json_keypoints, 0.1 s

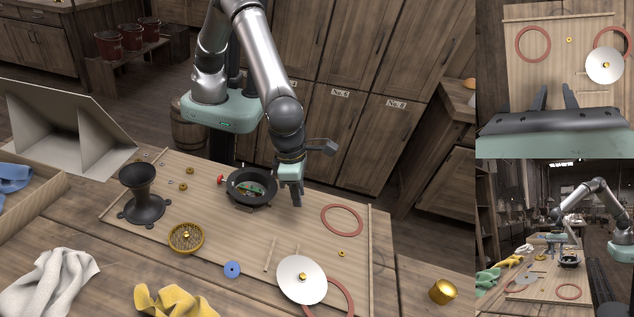R 493 459 114, -2 32 -95, 100 6 0, 30. Camera 1011 462 610, -74 -24 -62, -36 93 6
{"arm": {"points": [496.0, 420.3, 227.7, 468.3, 457.1, 114.1, 518.6, 460.0, 113.9]}}

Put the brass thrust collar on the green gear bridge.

{"arm": {"points": [517.6, 470.6, 224.9, 489.8, 510.2, 112.2, 540.1, 513.6, 112.3]}}
